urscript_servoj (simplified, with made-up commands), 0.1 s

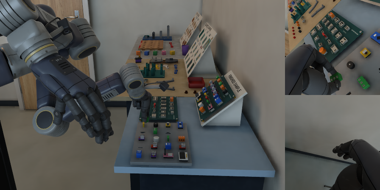R joints -46 100 52 127 -88 -97 -62, 370 -292 1098, 0 0 -100, 94 -34 0, 96, tips 15 -12 123, 21 106 124, 4 106 125, -13 107 122, -28 104 102. L joints -64 41 64 100 -77 -98 61, 436 216 862, 0 3 -100, -12 -99 -3, 2, tips 15 -34 124, 16 -58 125, 6 -44 68, -9 -40 59, -21 -39 53. Torso joints 541. Base. Camera 546 -759 1355, -11 92 -38, 99 11 -3
right: servoj([-0.8008, 1.7469, 0.9118, 2.2079, -1.5318, -1.6905, -1.0746])
right: rq_move(0)
right: set_thumb([0.015, -0.012, 0.123])
right: set_index([0.021, 0.106, 0.124])
right: set_middle([0.004, 0.106, 0.125])
right: set_ring([-0.013, 0.107, 0.122])
right: set_little([-0.028, 0.104, 0.102])
left: servoj([-1.1213, 0.7153, 1.1192, 1.7379, -1.3442, -1.7046, 1.0613])
left: rq_move(250)
left: set_thumb([0.015, -0.034, 0.124])
left: set_index([0.016, -0.058, 0.125])
left: set_middle([0.006, -0.044, 0.068])
left: set_ring([-0.009, -0.040, 0.059])
left: set_little([-0.021, -0.039, 0.053])
set_torso([0.541])
set_base([0.000, 0.000, 0.0000])

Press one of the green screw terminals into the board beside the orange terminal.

right: servoj([-0.8008, 1.7472, 0.9109, 2.2071, -1.5328, -1.6907, -1.0740])
left: servoj([-1.0164, 0.6570, 1.1234, 1.8402, -1.1769, -1.5688, 0.7495])
left: rq_move(255)
left: set_thumb([0.016, -0.047, 0.120])
left: set_index([0.018, -0.045, 0.121])
left: set_middle([0.006, -0.044, 0.066])
left: set_ring([-0.009, -0.041, 0.058])
left: set_little([-0.021, -0.040, 0.052])
set_base([0.000, 0.000, -0.0001])
